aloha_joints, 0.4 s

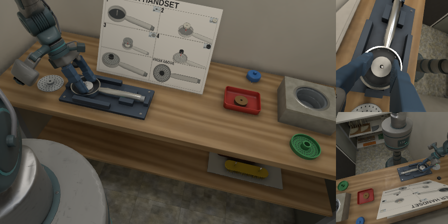R joints -11 52 106 -34 44 -36, 495 -5 38, -19 -44 -88, -96 25 8, 46. Torso joints 266. Base. Camera -133 -234 642, 67 -7 -74, -1 -100 9
[-0.200, 0.906, 1.857, -0.599, 0.769, -0.620, 0.52, 0.266, 0.000, 0.000, 0.000]

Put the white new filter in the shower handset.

[-0.205, 0.840, 1.887, -0.565, 0.787, -0.661, 0.68, 0.266, 0.000, 0.000, 0.000]
